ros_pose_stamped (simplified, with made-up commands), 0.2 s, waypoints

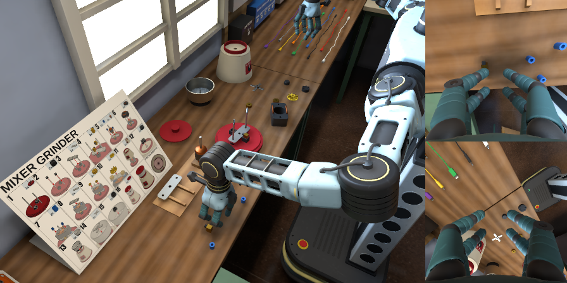R 430 -354 202, 0 0 -100, -83 56 0, 36, tips 19 -26 131, 19 26 131, -19 26 131, -19 -26 131. L 370 505 62, 0 0 -100, -7 -100 0, 22, tips 18 19 131, 19 -19 131, -19 -19 131, -19 19 131. Base. Camera 148 926 815, 35 -62 -70, -87 -49 0
right_pose: {position: {x: 0.4298, y: -0.3538, z: 0.2015}, orientation: {x: -0.467, y: 0.884, z: 0.001, w: 0.000}}
right_gripper: {position: 0.0357}
right_thumb: {thumb_x: 0.0186, thumb_y: -0.0259, thumb_z: 0.1312}
right_index: {index_x: 0.0186, index_y: 0.0259, index_z: 0.1312}
right_middle: {middle_x: -0.0186, middle_y: 0.0259, middle_z: 0.1312}
right_ring: {ring_x: -0.0186, ring_y: -0.0261, ring_z: 0.1312}
left_pose: {position: {x: 0.3703, y: 0.5051, z: 0.0618}, orientation: {x: 0.999, y: -0.035, z: -0.001, w: 0.002}}
left_gripper: {position: 0.0222}
left_thumb: {thumb_x: 0.0184, thumb_y: 0.0190, thumb_z: 0.1310}
left_index: {index_x: 0.0186, index_y: -0.0194, index_z: 0.1314}
left_middle: {middle_x: -0.0186, middle_y: -0.0191, middle_z: 0.1312}
left_ring: {ring_x: -0.0186, ring_y: 0.0192, ring_z: 0.1310}
base: {forward: 0.0000, left: 0.0000, turn_left: 0.000}

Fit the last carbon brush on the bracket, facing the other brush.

right_pose: {position: {x: 0.4300, y: -0.3538, z: 0.2015}, orientation: {x: -0.467, y: 0.884, z: 0.001, w: 0.000}}
right_gripper: {position: 0.0358}
right_thumb: {thumb_x: 0.0186, thumb_y: -0.0261, thumb_z: 0.1312}
right_index: {index_x: 0.0186, index_y: 0.0260, index_z: 0.1314}
right_middle: {middle_x: -0.0186, middle_y: 0.0260, middle_z: 0.1314}
right_ring: {ring_x: -0.0186, ring_y: -0.0262, ring_z: 0.1314}
left_pose: {position: {x: 0.3662, y: 0.5314, z: 0.0567}, orientation: {x: 1.000, y: -0.031, z: 0.000, w: -0.003}}
left_gripper: {position: 0.0221}
left_thumb: {thumb_x: 0.0184, thumb_y: 0.0188, thumb_z: 0.1312}
left_index: {index_x: 0.0186, index_y: -0.0195, index_z: 0.1313}
left_middle: {middle_x: -0.0186, middle_y: -0.0196, middle_z: 0.1312}
left_ring: {ring_x: -0.0186, ring_y: 0.0187, ring_z: 0.1309}
base: {forward: 0.0002, left: 0.0002, turn_left: 0.000}
